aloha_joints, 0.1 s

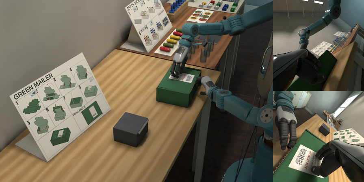R joints 59 5 -55 68 60 -66 -25, 527 57 944, 1 1 -100, 33 95 2, 31, tips 13 24 124, 21 71 126, 4 71 125. L joints 9 46 -45 110 124 -3 -90, 407 92 899, 44 -51 -74, -48 56 -67, 25, tips 15 -26 125, 21 -67 125, 5 -66 125. Torso joints 371. Base. Camera 223 1652 1912, 26 -79 -55, -95 -31 0
[0.152, 0.799, -0.782, 1.921, 2.161, -0.056, -1.571, 0.26, 0.015, -0.026, 0.125, 0.021, -0.067, 0.125, 0.005, -0.066, 0.125, 1.022, 0.080, -0.954, 1.192, 1.039, -1.144, -0.444, 0.33, 0.013, 0.024, 0.124, 0.021, 0.071, 0.126, 0.004, 0.071, 0.125, 0.371, 0.000, 0.000, 0.000]

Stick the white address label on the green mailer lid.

[0.163, 0.800, -0.794, 1.917, 2.162, -0.049, -1.567, 0.27, 0.015, -0.026, 0.125, 0.021, -0.066, 0.125, 0.004, -0.068, 0.126, 0.978, 0.115, -0.968, 1.305, 1.007, -1.160, -0.373, 0.35, 0.016, 0.022, 0.125, 0.021, 0.071, 0.126, 0.004, 0.071, 0.125, 0.371, 0.000, 0.000, 0.000]
